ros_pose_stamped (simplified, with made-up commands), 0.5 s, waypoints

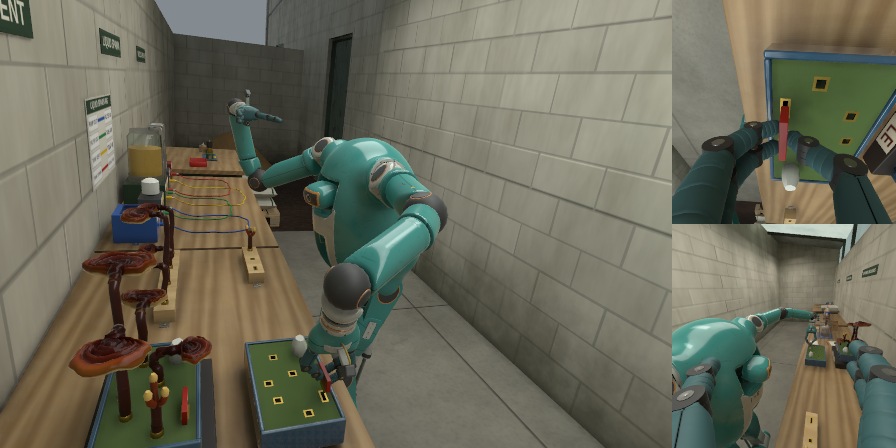R 302 -248 489, -18 98 -7, 98 18 2, 126, tips 0 -75 146, 12 74 147, -12 74 147. L 362 635 111, -6 -32 -94, 99 -10 -3, 3, tips 0 10 145, 12 -11 146, -12 -10 147. Base. Camera 634 1211 616, -40 -86 -31, -92 39 10
right_pose: {position: {x: 0.3016, y: -0.2479, z: 0.4886}, orientation: {x: -0.465, y: -0.566, z: -0.440, w: 0.519}}
right_gripper: {position: 0.1261}
right_thumb: {thumb_x: 0.0000, thumb_y: -0.0749, thumb_z: 0.1456}
right_index: {index_x: 0.0115, index_y: 0.0736, index_z: 0.1467}
right_middle: {middle_x: -0.0115, middle_y: 0.0736, middle_z: 0.1467}
left_pose: {position: {x: 0.3619, y: 0.6352, z: 0.1109}, orientation: {x: 0.728, y: 0.664, z: -0.134, w: 0.101}}
left_gripper: {position: 0.0031}
left_thumb: {thumb_x: 0.0000, thumb_y: 0.0097, thumb_z: 0.1449}
left_index: {index_x: 0.0115, index_y: -0.0105, index_z: 0.1462}
left_middle: {middle_x: -0.0115, middle_y: -0.0104, middle_z: 0.1465}
base: {forward: 0.0000, left: 0.0000, turn_left: 0.000}

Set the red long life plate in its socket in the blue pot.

right_pose: {position: {x: 0.3017, y: -0.2478, z: 0.4888}, orientation: {x: -0.465, y: -0.566, z: -0.440, w: 0.519}}
left_pose: {position: {x: 0.3625, y: 0.6396, z: 0.1018}, orientation: {x: 0.728, y: 0.664, z: -0.135, w: 0.099}}
left_gripper: {position: 0.0000}
left_thumb: {thumb_x: 0.0000, thumb_y: -0.0005, thumb_z: 0.1401}
left_index: {index_x: 0.0115, index_y: -0.0024, index_z: 0.1430}
left_middle: {middle_x: -0.0115, middle_y: -0.0011, middle_z: 0.1427}
base: {forward: 0.0001, left: 0.0001, turn_left: 0.000}
